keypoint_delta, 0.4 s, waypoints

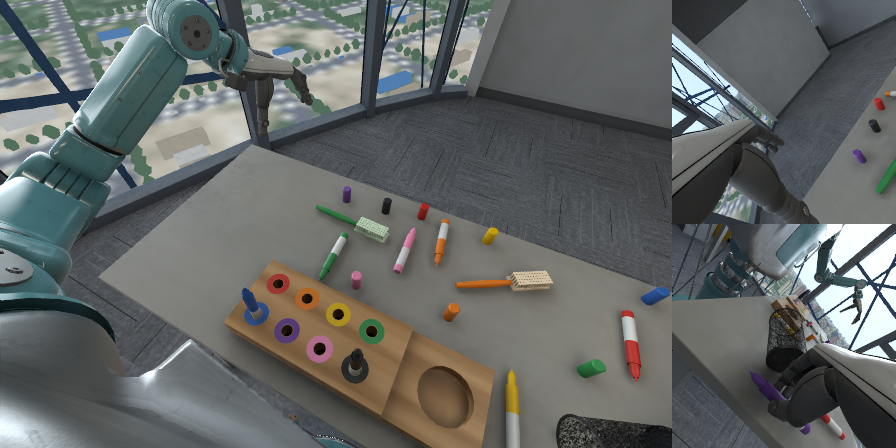R 503 507 -6, -5 98 17, -89 -12 44, 12, tips 15 33 124, 22 60 126, 4 60 125. L -98 317 534, 10 99 10, -67 14 -73, 96, tips 15 12 123, 21 -106 124, 4 -106 125. Base. Head 32 51. Camera 537, 0 77 63, 100 0 0

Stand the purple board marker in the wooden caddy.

R492426532458499468481500460t501509498i499494498m500497499 L500500500 B500500500
